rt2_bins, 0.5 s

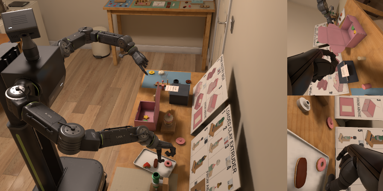R 701 -206 47, 34 -41 -85, 77 64 0, 25, tips 13 13 91, 13 66 91, 5 37 62, -8 34 56, -18 32 50. L 526 348 185, 57 18 -80, -39 92 -7, 0, tips 28 -66 79, 25 -92 102, 4 -34 54, -8 -31 50, -18 -32 45. Base. Camera 737 -993 1029, -14 78 -61, 99 14 -4

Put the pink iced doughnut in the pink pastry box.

0 123 122 102 128 128 128 159 128 126 128 128 129 128 128 128 128 128 128 128 128 128 128 128 128 128 128 128 128 255 128 128 128 128 128 128 128 128 128 128 128 128 128 128 128 128 128 128
